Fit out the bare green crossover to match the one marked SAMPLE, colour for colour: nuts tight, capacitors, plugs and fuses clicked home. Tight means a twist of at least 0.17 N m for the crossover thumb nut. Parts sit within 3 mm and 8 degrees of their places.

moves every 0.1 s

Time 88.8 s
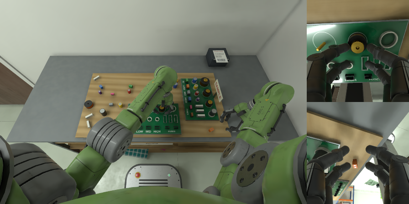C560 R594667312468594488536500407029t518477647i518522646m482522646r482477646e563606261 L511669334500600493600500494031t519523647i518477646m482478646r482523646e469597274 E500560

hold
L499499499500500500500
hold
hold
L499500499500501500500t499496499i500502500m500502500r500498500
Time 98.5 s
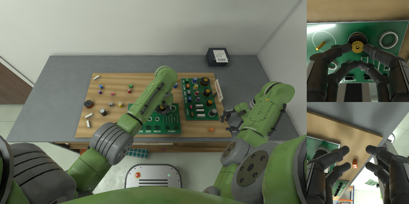C560 R594667312468594488536500407029t518477647i518522646m482522646r482477646e563606261 L511669334500600493600500494018t519516645i518482646m482495645r482505645e469604274 E500560

L498501499500504500500t500471483i500542473m500539469
L498501500500509500500t500471483i500543473m500539469r500461469
L495501500500526500500t500471484
L493501501500543500500
L493501503500550500500
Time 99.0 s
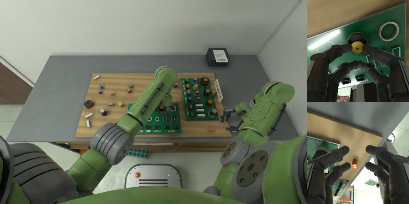C560 R594667312468594488536500407029t518477647i518522646m482522646r482477646e563606262 L509669335497600494590500457017t519515645i518483645m482495645r482505645e469606274 E500560

Re500499500 L493501504499552500500e501512502
L495501506499552500500
L496501506500552500500
L498501507500552500500
L499501507500553500500
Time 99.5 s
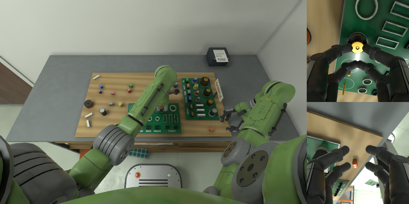C560 R594666312468594488536500407029t518477647i518522646m482522646r482477646e563605262 L507669338493600499515500401017t519515645i518483645m482495645r482505645e469611274 E500560

L501501507500552500500
L503501506500552500500
Re500499500 L504501505500552500500e502513502
L505501505500552500500
L507501503500553500500
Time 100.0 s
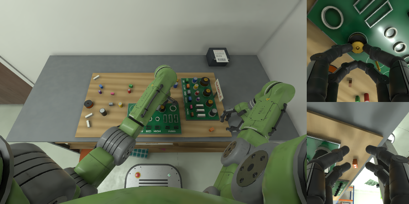C560 R594666312468594488536500407029t518477647i518522646m482522646r482477646e563605261 L508669342495600505426500433017t519515645i518483645m482495645r482505645e469617274 E500560

L507501502500551500500
L507501500500544500500
L506501499500536500500
L505501498500529500500
L504501497500524500500
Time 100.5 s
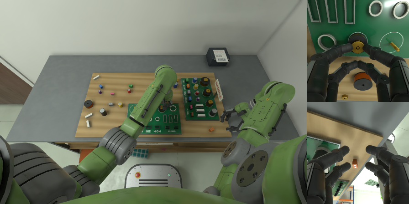C560 R594666312468594488536500407029t518477647i518522646m482522646r482477646e563605261 L511669343500600507400500502017t519516645i518483645m482495645r482505645e470619275 E500560

L502501497500514500500
L501501498500505500500
hold
hold
L502501497500512500500
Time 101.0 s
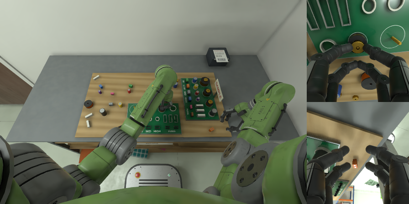C560 R594666312468594488536500407029t518477647i518522646m482522646r482477646e563605261 L512669343501600507401499515017t519516645i518483645m482495645r482505645e470620275 E500560

L503501497500524500500
L503501496500526500500
L503501496500522500500
L502501497500513500500
Li501541474
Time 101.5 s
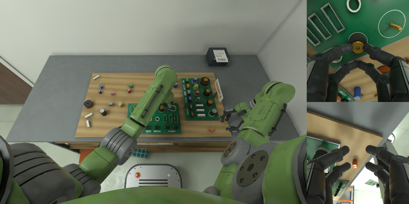C560 R594666312468594488536500407029t518477647i518522646m482522646r482477646e563605261 L513669342503600506414499550016t519516645i518484645m482495645r482505645e470621275 E500560

hold
hold
L501501496500514500500
L502501495500525500500
L502501496500519500500
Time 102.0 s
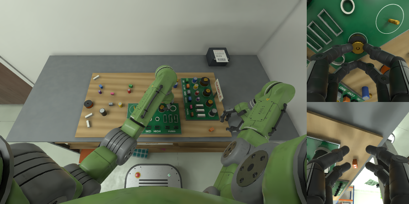C560 R594666312468594488536500407029t518477647i518522646m482522646r482477646e563605261 L514669342504600506424499566016t520516645i518484645m482495645r482505645e470622275 E500560

hold
hold
L501501497500514499500e500504501
L502501495499526500500
L501501496500519500500i501541474
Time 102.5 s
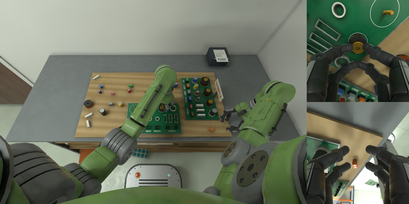C560 R594666312468594488536500407029t518477647i518522646m482522646r482477646e563605261 L515668341505600504443500582016t520516645i518483645m482495645r482505645e470622275 E500560

Li501541474
Li502541474
Li502541474
L500501498500503500500t498470483i502541474
L501501496500515500500i502541474
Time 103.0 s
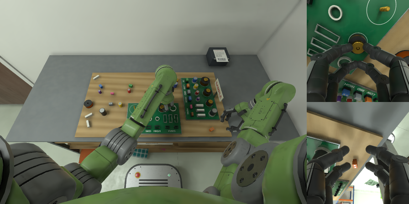C560 R594666312468594488536500407029t518477647i518522646m482522646r482477646e563605261 L515668341506600504448499586016t520516645i518483645m482495645r482505645e470622275 E500560

L501501495500525500500i502541474
L501501496500519500500i502541474
Li502541474
Li503541474
Lt497470483i503541474
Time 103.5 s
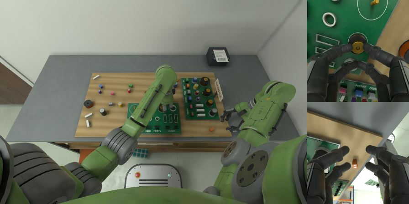C560 R594666312468594488536500407029t518477647i518522646m482522646r482477646e563605261 L515668340506600503469499595017t520516645i518483645m482495645r482505645e470623275 E500560

L499500498500504499500i503541474
L500500496500515499500i503541474
L500501495500525500500i503541474
L500501496500519500500i503541474
Li503542474
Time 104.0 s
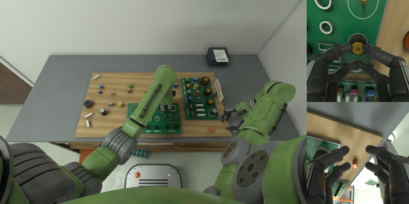C560 R594666312468594488536500407029t518477647i518522646m482522646r482477646e563605261 L515668339506600501492499600016t519515645i518484645m482495645r482505645e470623275 E500560

Li504541474
Li504540475
Lt500477489i503531484m500532479r500469479
L503499498t500492497i501512496m500512494r500488494
L503498498t500501500i500500501m500499500r500500501
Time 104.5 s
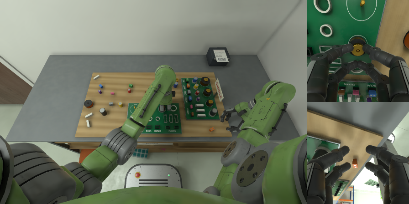C560 R594666312468594488536500407029t518477647i518522646m482522646r482477646e564605261 L515668339506600501494500600016t518516645i518484645m482495645r482505645e470623275 E500560

L503498499t500501500i500499500r500501500
Lt500501499i500499499m500499499r500501499
Lt500501499i500498499m500499499r500502499
L501499499500500500500t500505500i500495500m500494500r500507500
Lt500511501i500489501m500483501r500517501
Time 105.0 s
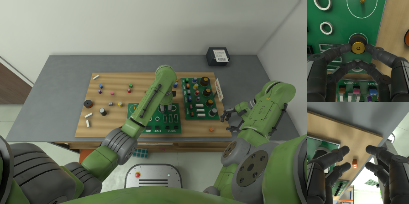C560 R594666312468594488536500407029t518477647i518522646m482522646r482477646e563605261 L516668339507600501494500600025t518521645i518480645m482491645r482509645e470623275 E500560

Lt500512501m500483501r500517501
Lt500506501i500495501m500487501r500513501
R499498499t500498500i500502500m500502500r500498500 L499498499m500493501r500507501
R499489499t500494500i500506500m500506500r500494500 L498489499t500504500i500495500m500491500r500509500
R497478500500501500500 L497478499t500507500i500492500m500489500r500511500
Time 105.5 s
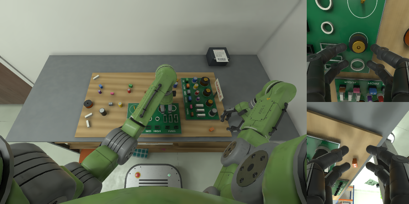C560 R594664312468594488536500407033t518475647i518524646m482524646r482475647e563605261 L515666338507600501494500600044t518531647i518471646m482473647r482527647e470622275 E500560

R484477512500509499500 L479476501500500499500t500506500
R468483529500518499500e497502501 L455481503500501498500e481500495
R459489539500523499500e496500503 L441487504500502498500e475501492
R459494542500525499500 L438493504500502498500e475496490
R461497544501525499500e497513506 L438496504499501498500e477493490
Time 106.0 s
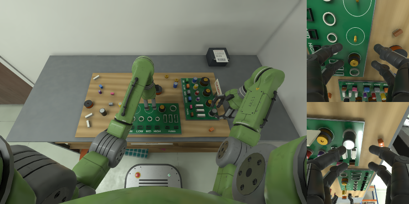C560 R578656328468595498505499400041t518471647i518528646m482528646r482471647e560608264 L493658341510599501496499600057t518537646i518464646m482464646r482536646e460621272 E500560

R462498544501525499500 L440498504499501498500e479493492
R462498545501526499500e496510508 L441499504500501498500e482494494
R463500545501526499500 L441500503500501499500e483495496
R463500547501526499500e496506512 L440500503500502499500e484495500
R462502547501526500500e495500510 L440502503500502499500e484496503
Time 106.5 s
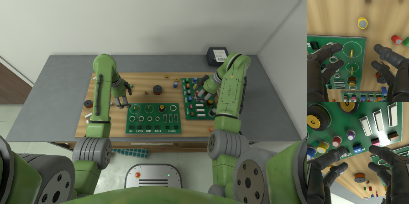C560 R558656353473596512458499409041t518471647i518528646m482528646r482471647e556612273 L461657343515599500499500600057t518537646i518464646m482464646r482536646e450617269 E500560

R462502547501525500500 L440502505500501499500e484494506
R463503547500525499500 L439504504500501499500
R464505547500526499500 L440505504500501498500
R465506547501526499500 L440506504501501498500
R465507547501525499500 L443509503501501499500
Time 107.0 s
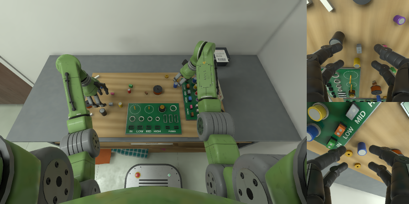C560 R539659379483596520421499438041t518471647i518528646m482528646r482471647e549610290 L428660345520598500501500600057t518537646i518464646m482464646r482536646e440616274 E500560

R465509546501525499500 L449512502500501500500
R467512543501523500500 L462514502500501500500
R471515539501520500500 L476515501
R480516528501515500500 L489510500
R489516518501509500500
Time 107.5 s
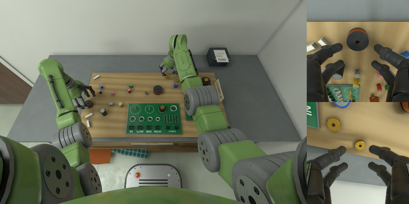C560 R523667401493597524404500473041t518471647i518528646m482528646r482471647e539602309 L410667346521598499503500600057t518537646i518464646m482464646r482536646e432618279 E500560

R496511508501504500500 L502499499
R499503502
R501500499
hold
hold
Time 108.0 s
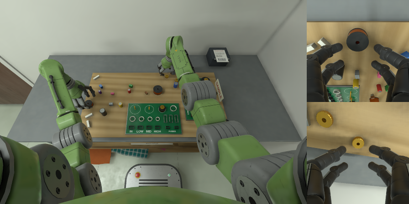C560 R521670404494597524403500476041t518471647i518528646m482528646r482471647e538601312 L410667347521598500503500600057t518537646i518464646m482464646r482536646e432618279 E500560

hold
hold
R502499499 L502499499
hold
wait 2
L501508499
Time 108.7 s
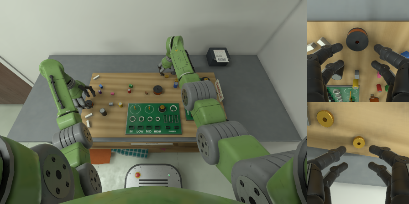C560 R522670404494597524403500476041t518471647i518528646m482528646r482471647e538601312 L410667347521598500503500600057t518537646i518464646m482464646r482536646e432618279 E500560

L501516498
L501514498
L501507499
L501503499
hold
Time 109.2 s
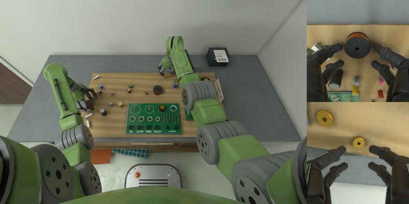C560 R522670404494597524403500476041t518471647i518528646m482528646r482471647e538601312 L411673346521598499503500600057t518537646i518464646m482464646r482536646e433621278 E500560

hold
hold
L501500499t500494500i500505500m500505500r500495500
Lt500489500i500511500m500511500r500489500
L501500498t500488500i500511500m500511500r500489500
Lt500492498i500513497m500512497r500487497
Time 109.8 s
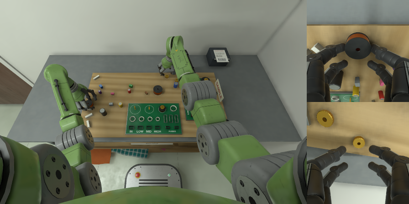C560 R522670404494597524403500476041t518471647i518528646m482528646r482471647e538601312 L410674346521598500503500600040t518528647i518472647m482474646r482526646e433621278 E500560

Lt500481493i500528490m500527490r500473490
Lt500470486i500542479m500539480r500461480
Lt500469486i500543478m500533482r500467482
Lt500469487i500542479m500518491r500482491
Lt500474491i500537485m500512496r500488496
Lt500478493i500532488m500508498r500492498
Lt500481494i500528490m500504499r500496499
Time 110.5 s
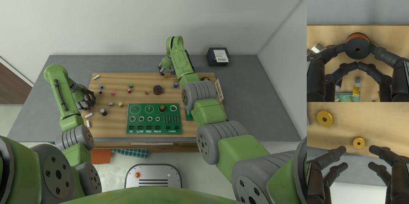C560 R522670404494597524403500476041t518471647i518528646m482528646r482471647e538601312 L410674346521598500503500600037t518526646i518473646m482494640r482506640e433622278 E500560

L501498499t500485496i500522494m500499501r500501501
Lt500489497i500517495m500495502r500505502
Lt500491498i500513497m500492503r500508503
Lt500493499i500511498m500490503r500510503
Lt500494499i500509499m500491503r500509503
L500497499t500495499i500508499m500493502r500507502
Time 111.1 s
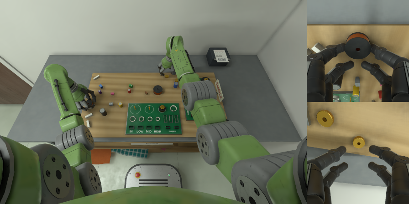C560 R522670404494597524403500476041t518471647i518528646m482528646r482471647e538601312 L411673346521598500503500600039t518527647i518473647m482484644r482516644e433621278 E500560

L500495499t500494499i500509498m500497501r500503501
L504488499t500492498i500511497m500501500r500499500
L509479498t500491498i500514497m500504499r500496499
L523473497i500513497
L543473495t500492498i500512497m500501500r500499500
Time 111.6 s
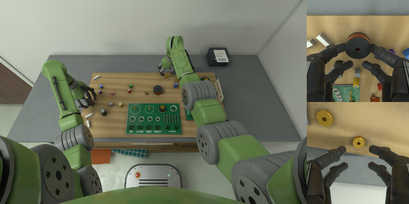C560 R522670404494597524403500476041t518471647i518528646m482528646r482471647e538601312 L415666346520598500502500600038t518527647i518473647m482484644r482516645e435618276 E500560

L557478494t500494498i500509497m500498500r500502500
L563484494t500495499i500508498m500496501r500504501
L564489494i500507498m500495501r500505501
L564492494499499499500i500508498m500498501r500502501
L564495493t500492497i500511497m500502499r500498499
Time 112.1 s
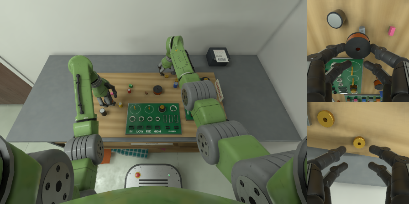C560 R522670404494597524403500476041t518471647i518528646m482528646r482471647e537601312 L447658343520598500502500600039t518527647i518473647m482480645r482520645e446615269 E500560

L565496493t500490497i500513496m500505498r500495498
L565498493
L565500494t500489497i500516495m500506498r500495498
L562502494500499499500i500517495m500505499r500495499
L558505494
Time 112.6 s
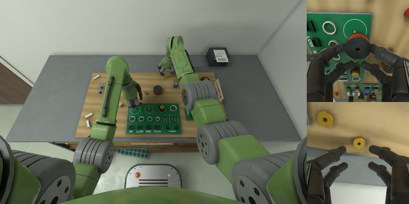C560 R521670404494597524403500476041t518471647i518528646m482528646r482471647e537601312 L482658340520598500501500600038t518526647i518473647m482487643r482513643e454615266 E500560

L548508495i500515496m500501500r500499500
L534510496t500491498i500513497m500497501r500503501
L520508497t500493499i500511498m500494502r500506502
L508503498501500499500t500494499i500509498m500493502r500507502
Lt500495499i500508498m500494502r500506502
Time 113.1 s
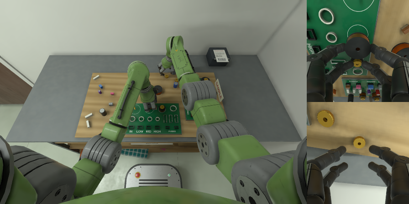C560 R521670404494597524403500476041t518471647i518528646m482528646r482471647e537601312 L498662338520598500501500600039t518527647i518473647m482484644r482516644e459617267 E500560

L500499499i500507498m500495501r500505501
Lm500498501r500502501
L500500499t500493498i500510497m500501499r500499499
L500501498t500491497i500513496m500505498r500495498
L500504498t500490497i500514496m500506498r500494498
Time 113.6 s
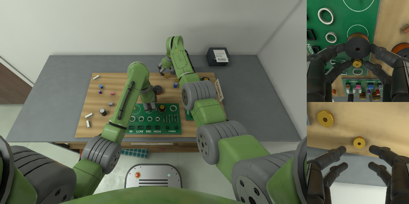C560 R521670404494597524403500476041t518471647i518528646m482528646r482471647e537601312 L498662338521598500501500600038t518527647i518473647m482481645r482519645e459617267 E500560

L500507499t500489497i500516496m500506498r500494498
Re500498502 L500510499i500517496m500505499r500495499e500509501
L499512499i500516496m500502500r500497500
L500511499t500491498i500514497m500499501r500501501
L500509499t500493498i500511497m500496501r500504501
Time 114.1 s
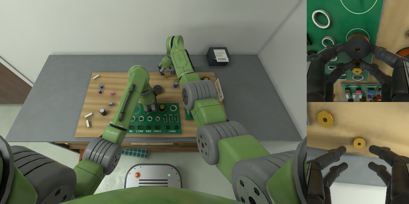C560 R521669404494597524403500476041t518471647i518528646m482528646r482471647e537600312 L498668338521598500501500600038t518526647i518473647m482487643r482513644e458620267 E500560

L500508498t500494499i500509498m500494502r500506502
L500505499t500495499i500507498m500494502r500506502
L500502499t500496499m500495502r500505502
L500500499i500506499r500504501
Lt500495499i500508499m500499500r500501500
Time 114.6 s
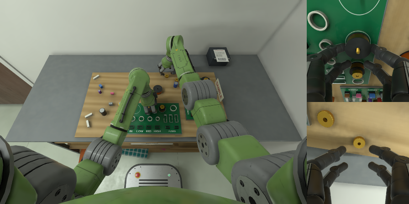C560 R521669404494597524403500476041t518471647i518528646m482528646r482471647e537600312 L498670338521598500501500600039t518527647i518472647m482480646r482521646e458621266 E500560

Lt500492498i500510498m500503499r500497499
Lt500491498i500513497m500505498r500495498
R499503499t500505500i500495500m500495500r500505500 Lt500496499i500506499m500502500r500498500
R498510498 L500498499t500501500i500499500m500498501r500503501
R498512497t500505500r500505500 L500497499m500495501r500505501
R499509498t500505500i500496500m500496500r500505500 Lt500502500i500498500m500495501r500505501
